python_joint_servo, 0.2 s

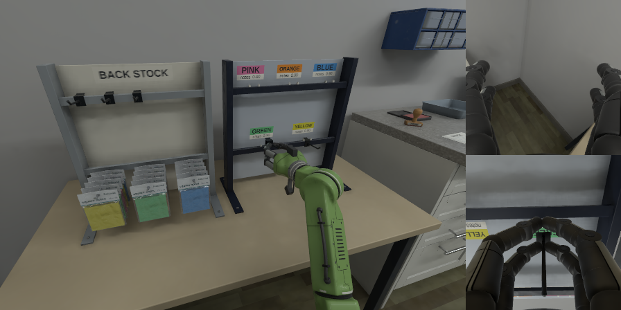R joints 6 10 58 66 39 -61 -90, 766 -193 184, 98 20 -9, -20 98 0, 0, tips 18 -7 146, 18 6 146, -18 8 147, -18 -9 147. L joints 58 23 73 93 122 145 -136, 324 587 371, 52 83 -20, 85 -48 21, 126, tips 18 74 147, 18 -74 147, -18 -74 147, -18 74 147. Torso joints 369. Base. Head -5 27. Camera 123 -7 506, 89 -8 -46, -9 -100 0
right.servo_j([0.105, 0.177, 1.008, 1.159, 0.679, -1.056, -1.567])
right.gripper.move(0.000)
right.move_thumb(0.018, -0.007, 0.146)
right.move_index(0.018, 0.006, 0.146)
right.move_middle(-0.018, 0.008, 0.147)
right.move_ring(-0.018, -0.009, 0.147)
left.servo_j([1.013, 0.408, 1.281, 1.627, 2.127, 2.538, -2.370])
left.gripper.move(0.126)
left.move_thumb(0.018, 0.074, 0.147)
left.move_index(0.018, -0.074, 0.147)
left.move_middle(-0.018, -0.074, 0.147)
left.move_ring(-0.018, 0.074, 0.147)
torso.move(0.369)
base.move(0.000, 0.000, 0.000)
head.move(-0.087, 0.472)

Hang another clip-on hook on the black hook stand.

right.servo_j([0.093, 0.252, 0.956, 1.096, 0.662, -0.996, -1.592])
right.move_thumb(0.018, -0.006, 0.145)
right.move_index(0.018, 0.002, 0.145)
right.move_middle(-0.018, 0.004, 0.145)
right.move_ring(-0.018, -0.005, 0.145)
head.move(-0.088, 0.474)
